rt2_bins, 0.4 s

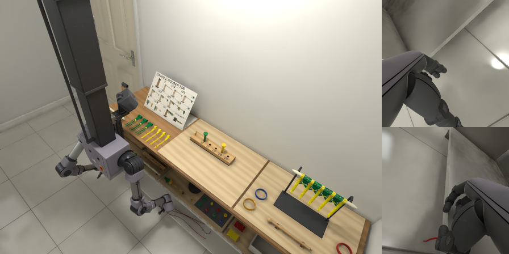R 213 -271 90, 0 1 -100, 28 96 1, 12, tips 15 27 109, 23 66 110, 5 43 74, -11 40 66, -27 38 59. L 45 295 201, -39 5 -92, -92 4 39, 96, tips 15 12 123, 26 -105 124, 5 -106 125, -16 -106 122, -40 -102 103. Base. Camera -446 -991 2012, 58 43 -69, 65 -76 7

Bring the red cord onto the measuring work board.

0 128 118 130 128 128 132 222 128 128 128 128 128 128 128 128 128 128 128 128 128 128 128 128 128 128 128 128 128 0 128 128 128 128 128 128 128 128 128 128 128 128 128 128 128 128 128 128
